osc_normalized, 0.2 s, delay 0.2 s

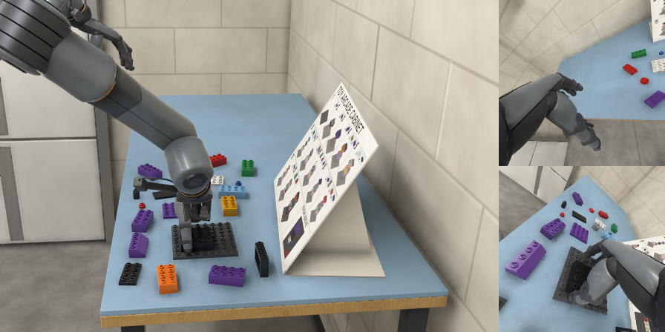R 434 -413 27, -1 -1 -100, 64 77 -1, 41, tips 15 6 123, 27 82 125, 6 45 63, -14 43 56. L 529 121 247, 0 0 -100, -100 0 0, 96, tips 17 13 122, 29 -106 123, 6 -107 125, -18 -107 121. Base. Camera -116 -1295 617, 57 72 -39, 79 -61 2

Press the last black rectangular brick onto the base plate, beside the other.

[0.004, 0.004, 0.088, 0.004, 0.000, 0.009, -0.02, 0.005, -0.033, 0.000, 0.001, 0.044, -0.001, 0.000, -0.006, 0.026, -0.001, -0.007, 0.026, 0.000, 0.000, 0.000, 0.000, 0.000, 0.000, -1.00, 0.000, 0.000, 0.000, 0.000, 0.000, 0.000, 0.000, 0.000, 0.000, 0.000, 0.000, 0.000, 0.000, 0.000, 0.000]
